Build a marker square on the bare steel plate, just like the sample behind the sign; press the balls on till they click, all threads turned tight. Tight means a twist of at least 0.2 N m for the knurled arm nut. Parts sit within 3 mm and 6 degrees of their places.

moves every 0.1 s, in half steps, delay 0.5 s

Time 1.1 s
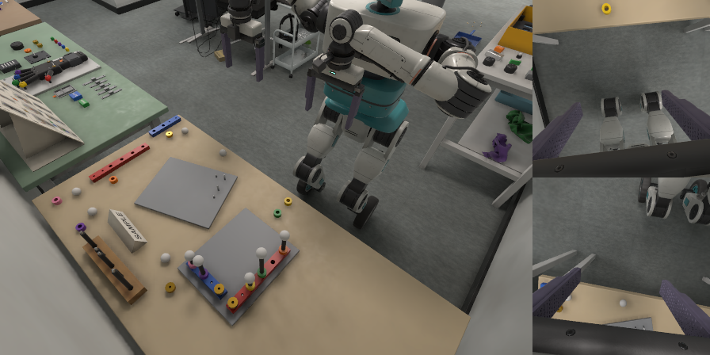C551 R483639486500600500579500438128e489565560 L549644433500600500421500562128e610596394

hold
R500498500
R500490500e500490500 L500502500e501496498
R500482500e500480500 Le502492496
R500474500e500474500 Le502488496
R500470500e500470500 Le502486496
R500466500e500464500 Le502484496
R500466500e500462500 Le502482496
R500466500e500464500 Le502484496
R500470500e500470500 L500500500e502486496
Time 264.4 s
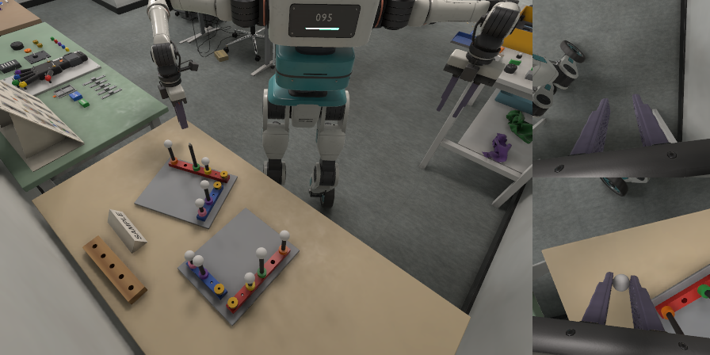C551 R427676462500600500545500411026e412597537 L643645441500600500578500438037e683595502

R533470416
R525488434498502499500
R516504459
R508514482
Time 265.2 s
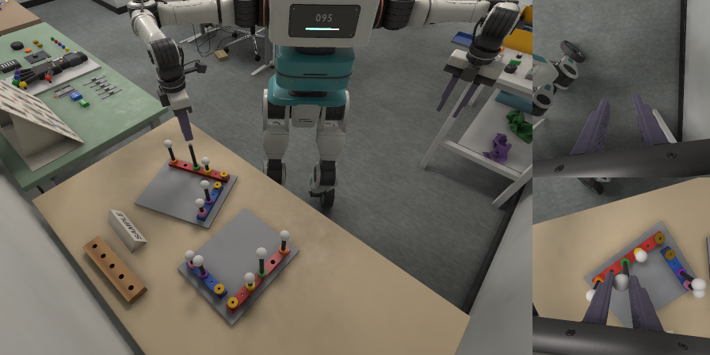C551 R442656424501600501543500410025e409595493 L643645441500600500578500437037e683595502

hold
R499504502
R499510502
R499512502
R500510500
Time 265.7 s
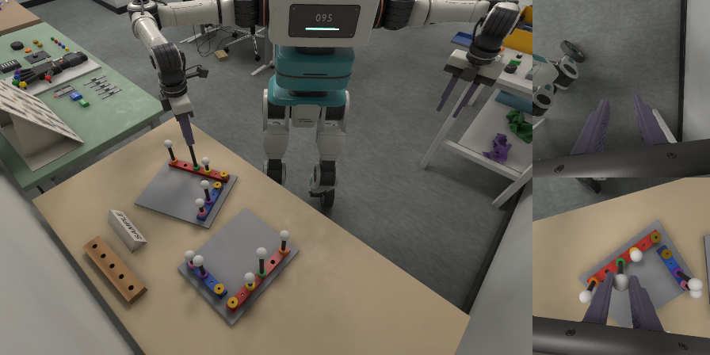C551 R442658423501600500543500410025e410595491 L643645441500600500578500437037e683595502

R498510499
R498510499
R498512499
R500514500
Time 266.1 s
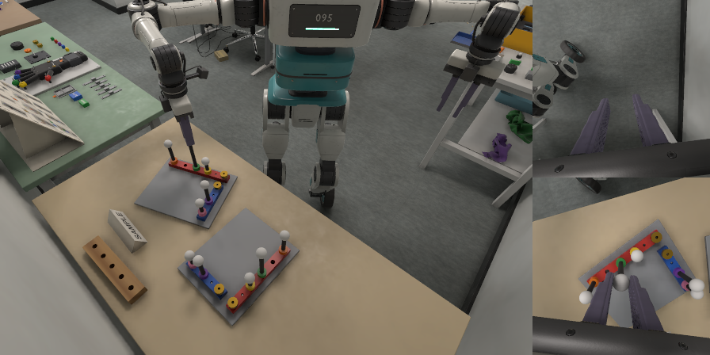C551 R442659423500600500543500410025e410596491 L643645441500600500578500438037e683595502

hold
hold
hold
R501512503
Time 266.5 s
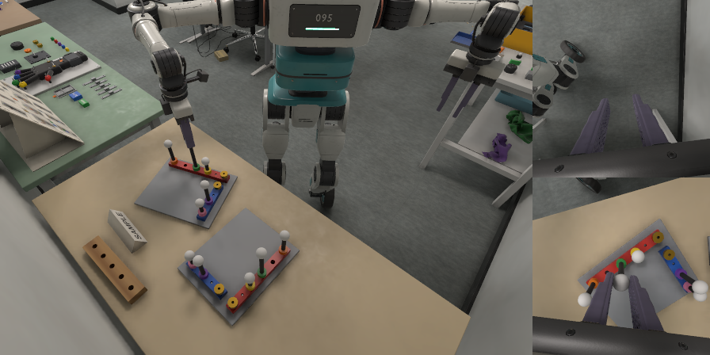C551 R442662423501600500543500410025e410596491 L643645441500600500578500438037e683595502

R501520503
R500526504
R498532505
R498536505
R497540507
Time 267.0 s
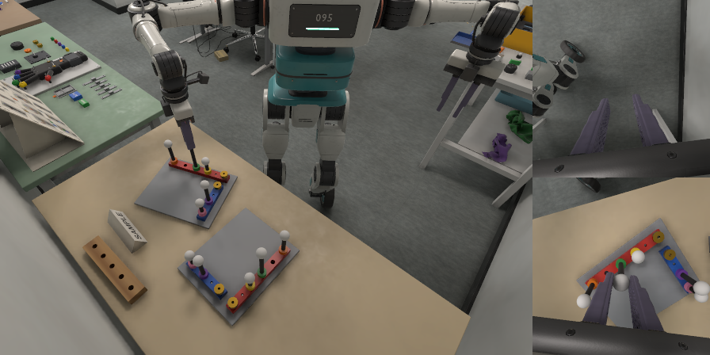C551 R442663423500600500543500410025e410596491 L643645441500600500578500437037e683595502

hold
R497538507
R496530505
R496518505
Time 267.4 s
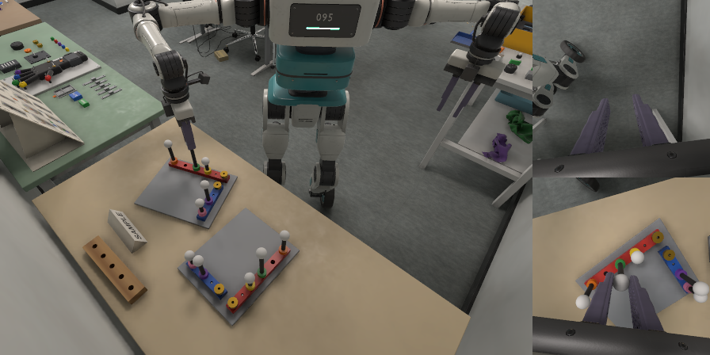C551 R442663423500600499543499410025e410596491 L644645441500600500578500437037e683595502

R497512503
R499506502
hold
R500504500
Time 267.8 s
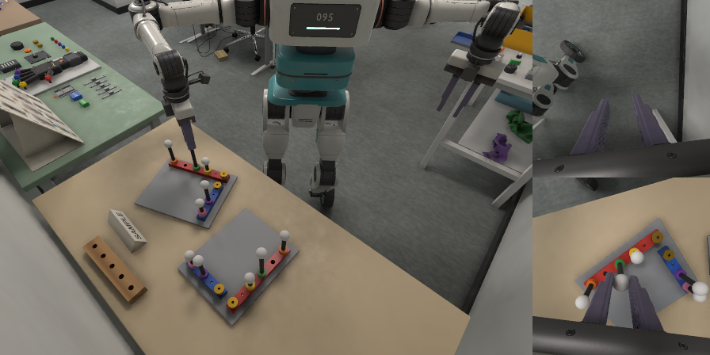C551 R443663423500600498543498410025e410597492 L644645442500600500578500437037e683595502

hold
hold
R501504503502500501512
hold
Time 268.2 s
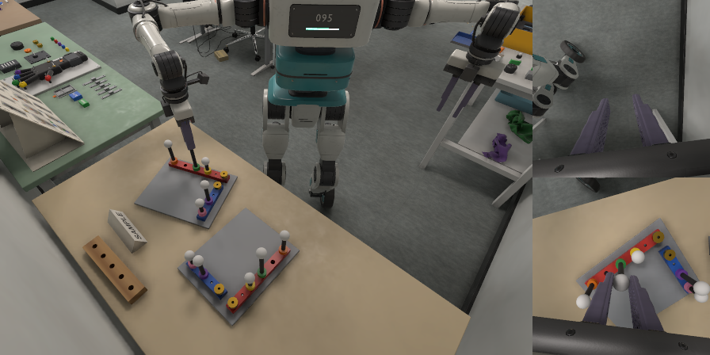C551 R442663423501600499543499410025e410597491 L643645441500600500578500438037e683596502

hold
hold
hold
hold
hold
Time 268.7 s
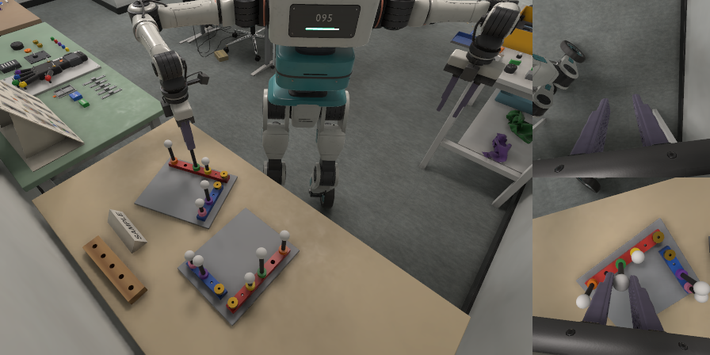C551 R442663423500600500543500410025e410597491 L643645441500600500578500438037e683595502

hold
hold
R500490500
R500476500500500500540e500488500 Le498500499
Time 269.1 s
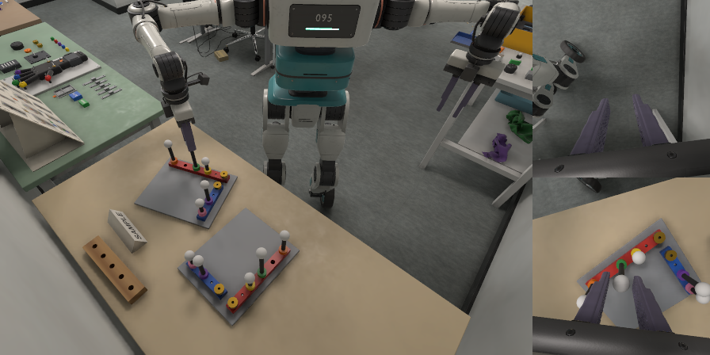C551 R442664423500600500543500410037e410597491 L643645441500600500578500437037e683595502

R500456500500500500540
R498438499500500500540
R500434500500500500532
R500442500
R500458500
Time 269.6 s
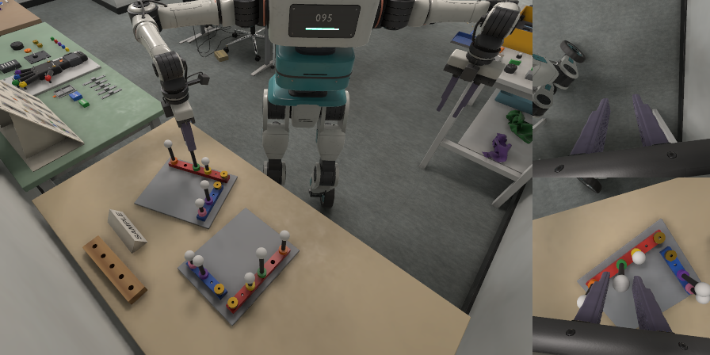C551 R442663423500600501543500410037e410596491 L643645441500600500578500437037e683595502

R500474500
hold
hold
hold
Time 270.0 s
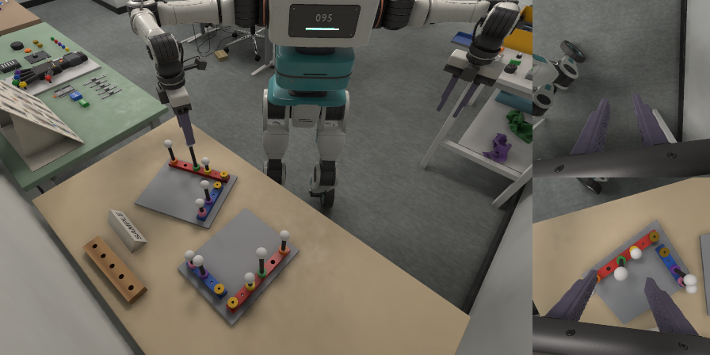C551 R442652423500600500543500410077e410593490 L643645441500600500578500438037e683595502

R500500500
hold
hold
hold
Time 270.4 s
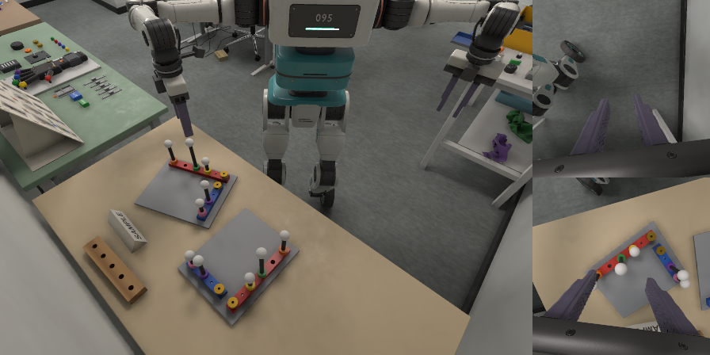C551 R442644423500600500543500410080e410592489 L643645441500600500578500437037e683595502

hold
hold
hold
hold
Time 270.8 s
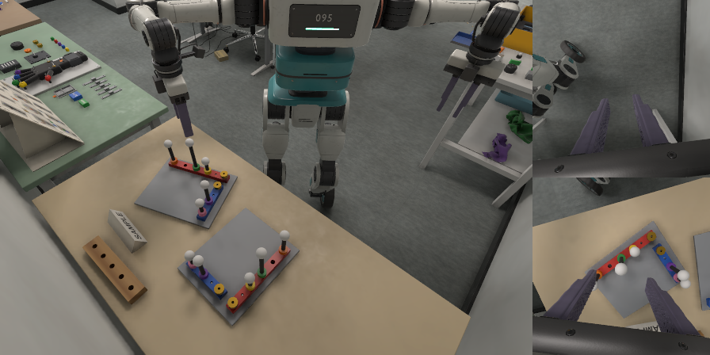C551 R442644423500600500543500410080e410592489 L643645441500600500578500437037e683595502

hold
hold
hold
hold
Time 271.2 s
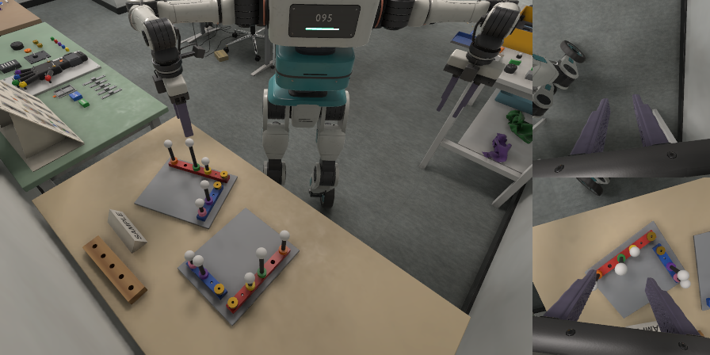C551 R442644423500600500543500410080e410592489 L643645441500600500578500437037e683595502

done
